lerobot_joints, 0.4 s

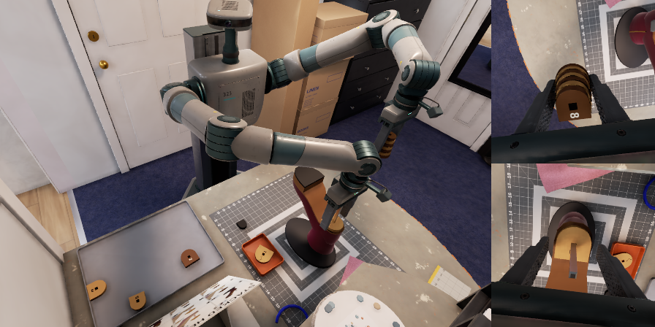R joints 107 6 -104 64 -70 86 -127, 706 7 216, 0 0 -100, 4 -100 0, 78. L joints 133 33 -124 86 -55 86 -136, 633 246 350, 0 0 -100, 4 -100 0, 54. Torso joints 570. Base. Camera 952 -505 909, -59 40 -70, 52 85 4
{"right_j1.pos": 106.7, "right_j2.pos": 6.2, "right_j3.pos": -104.4, "right_j4.pos": 64.4, "right_j5.pos": -69.7, "right_j6.pos": 86.0, "right_j7.pos": -127.2, "right_grip.pos": 61, "left_j1.pos": 133.1, "left_j2.pos": 32.6, "left_j3.pos": -124.2, "left_j4.pos": 86.3, "left_j5.pos": -54.5, "left_j6.pos": 86.1, "left_j7.pos": -136.2, "left_grip.pos": 42, "t1.pos": 569.8, "forward.pos": 0.0, "left.pos": 0.0, "turn_left.pos": 0.0}

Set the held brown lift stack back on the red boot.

{"right_j1.pos": 112.7, "right_j2.pos": 4.2, "right_j3.pos": -100.7, "right_j4.pos": 56.9, "right_j5.pos": -66.3, "right_j6.pos": 94.8, "right_j7.pos": -130.9, "right_grip.pos": 61, "left_j1.pos": 133.1, "left_j2.pos": 32.6, "left_j3.pos": -124.2, "left_j4.pos": 86.3, "left_j5.pos": -54.5, "left_j6.pos": 86.1, "left_j7.pos": -136.3, "left_grip.pos": 34, "t1.pos": 569.9, "forward.pos": -0.2, "left.pos": 0.0, "turn_left.pos": 0.0}
